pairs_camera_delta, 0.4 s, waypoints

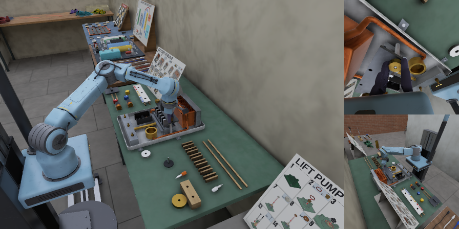R -11 28 1139, 2 82 57, -32 54 -78, 25. Base. Camera 772, -3 -82 -57

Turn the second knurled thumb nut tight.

position x=-1 y=+0 z=+0 rotation rx=+0.0 ry=+3.8 rz=+2.1 grip=-25 | base forward=+0 left=+0 turn_left=+0.0
